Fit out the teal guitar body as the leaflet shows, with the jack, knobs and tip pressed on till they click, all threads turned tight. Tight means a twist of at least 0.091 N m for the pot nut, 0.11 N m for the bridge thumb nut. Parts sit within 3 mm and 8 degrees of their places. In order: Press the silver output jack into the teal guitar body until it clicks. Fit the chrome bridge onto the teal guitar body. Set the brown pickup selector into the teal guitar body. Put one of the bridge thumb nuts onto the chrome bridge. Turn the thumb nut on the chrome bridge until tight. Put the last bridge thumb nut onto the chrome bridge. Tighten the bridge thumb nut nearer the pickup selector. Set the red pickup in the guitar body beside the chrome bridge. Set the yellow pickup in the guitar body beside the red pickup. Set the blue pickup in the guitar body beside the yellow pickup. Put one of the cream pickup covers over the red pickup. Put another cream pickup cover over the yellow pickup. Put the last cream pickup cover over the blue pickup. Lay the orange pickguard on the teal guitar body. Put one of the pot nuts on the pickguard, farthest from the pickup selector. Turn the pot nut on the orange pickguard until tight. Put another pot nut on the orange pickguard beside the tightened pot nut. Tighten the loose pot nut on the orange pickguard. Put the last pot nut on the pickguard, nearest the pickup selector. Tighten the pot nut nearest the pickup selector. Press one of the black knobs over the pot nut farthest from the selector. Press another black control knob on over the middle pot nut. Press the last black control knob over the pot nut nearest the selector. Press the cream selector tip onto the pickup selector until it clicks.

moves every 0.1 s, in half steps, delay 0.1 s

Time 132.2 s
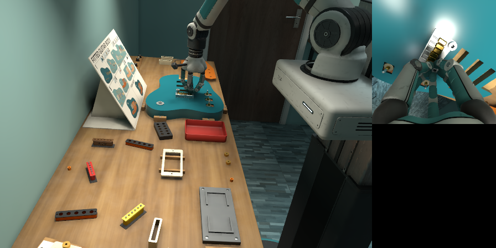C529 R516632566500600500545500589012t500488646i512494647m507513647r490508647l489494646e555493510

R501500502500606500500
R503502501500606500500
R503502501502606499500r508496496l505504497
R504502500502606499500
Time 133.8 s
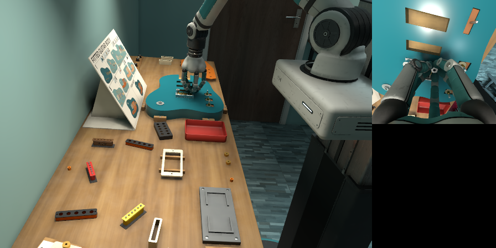C529 R516631566500600500576500435014t500487647i512493647m509513648r493513648l487495646e555493510

R504496498502396499500i501500500r500501500l499500500
R503498496500394500500t500498500i503499500m502503500r498503500l498500500
R503498496500394500500t500497499l497500499
R502498499500394500500l498500500
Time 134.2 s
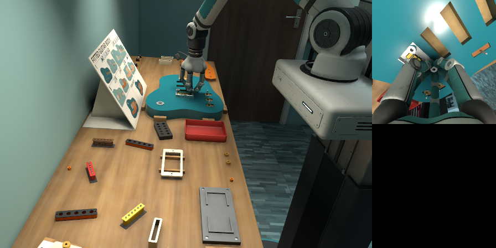C529 R516631566500600500600500499017t500485647i514493648m510514647r492515648l485495646e555492510

R500498500500394500500t500499500r499500500l499500500
R502498499500394500500i501501499m499500499r499499499
R502498499500394500500i501502499m499499499r499498499
R502496499500394500500
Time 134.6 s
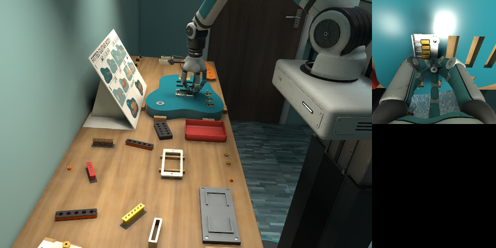C529 R516631566500600500565500576021t500482647i516493647m511515647r491516647l483495646e555492510

R502498499500394500500
R502498499500394500500
R504498498500394500500
R501498497500394500500r500499500
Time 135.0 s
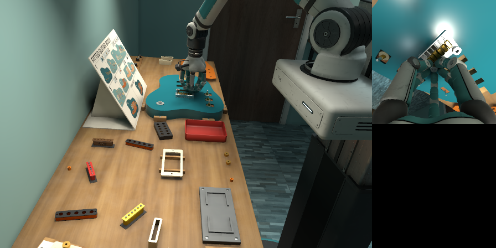C529 R516631566500600500493500600020t500482647i517494646m511515647r490515647l483495646e555492510

R501498497500394500500
R501498497500394500500
R504498498500394500500
R502498499500396500500
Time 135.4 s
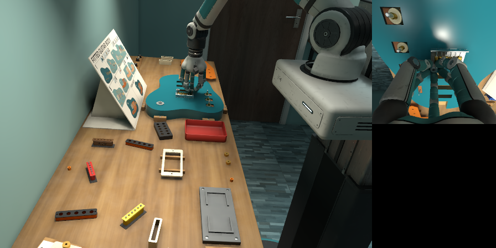C529 R516631566500600500431500573020t500482647i517494646m511515647r490514647l483495646e555492510

R502498499500396500500
R502498499500394500500
R502498499500394500500
R501498497500394500500
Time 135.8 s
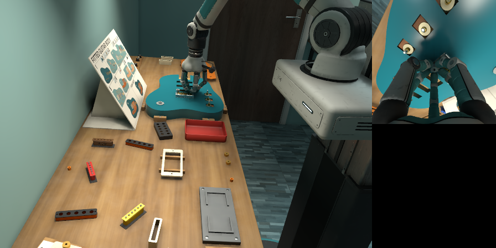C529 R516631566500600500400500494020t500482647i517494646m511515647r490514647l483495646e555493510

R501498497500394500500
R501498497500394500500
R502498499502394499500
R504498498502394499500
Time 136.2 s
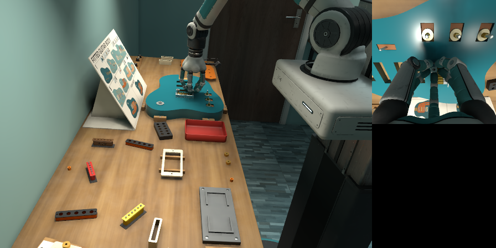C529 R516631566500600500433500426020t500482647i517494646m511515647r490514647l483495646e555493510

R504498498500394500500
R502498499500394500500
R502498499500394500500
R501498497500406500500
